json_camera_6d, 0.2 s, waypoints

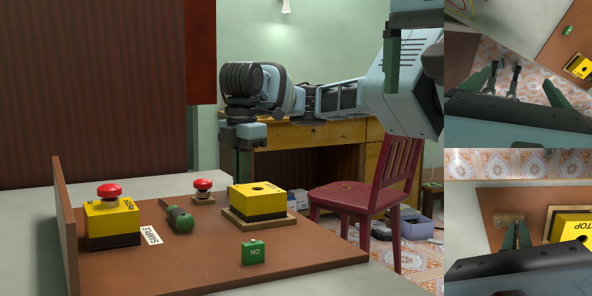R 41 65 997, 1 98 19, 56 15 -82, 8. L 267 -77 596, 1 98 19, -61 -14 78, 110. Base. Camera 312, -1 -98 -19
{"right": {"position": [0.041, 0.065, 0.997], "rotation": [0.830, -0.113, 0.547, 0.558, 0.152, -0.816], "gripper": 0.008}, "left": {"position": [0.267, -0.077, 0.596], "rotation": [-0.793, 0.120, -0.598, -0.610, -0.144, 0.780], "gripper": 0.110}, "base": [0.000, 0.000, 0.000]}

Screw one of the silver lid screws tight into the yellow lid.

{"right": {"position": [0.041, 0.054, 0.995], "rotation": [0.810, -0.118, 0.575, 0.587, 0.148, -0.796], "gripper": 0.000}, "left": {"position": [0.267, -0.077, 0.596], "rotation": [-0.793, 0.120, -0.598, -0.610, -0.144, 0.780], "gripper": 0.110}, "base": [0.000, 0.000, 0.000]}
